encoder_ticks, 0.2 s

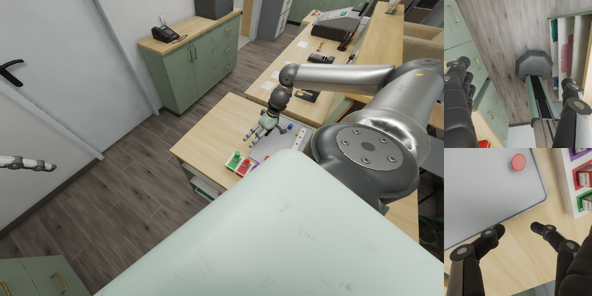R joints 84 93 -102 112 -71 -1 22, 345 -493 978, 0 9 -100, 8 99 9, 37, tips 0 -28 144, 23 102 129, 0 26 147, -23 102 130. L joints 144 40 -132 110 -75 35 -121, 491 268 1254, 0 0 -100, 0 -100 0, 126, tips 0 76 145, 23 -74 147, 0 -74 147, -23 -74 147. Torso joints 865. Base. Head -38 57. Camera 109 -45 1578, 43 -33 -84, -62 -79 0
3003,3111,890,3327,1237,2032,2302,37,0,-28,144,23,102,129,0,26,147,-23,102,130,3687,2506,541,3296,1200,2451,673,126,0,76,145,23,-74,147,0,-74,147,-23,-74,147,865,0,0,2048,1616,2696

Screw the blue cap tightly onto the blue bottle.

2976,3110,900,3209,1235,2062,1996,37,0,-29,144,23,102,130,0,27,146,-23,102,130,3687,2506,541,3296,1200,2451,673,126,0,76,145,23,-74,147,0,-74,147,-23,-74,147,865,0,0,2048,1616,2696
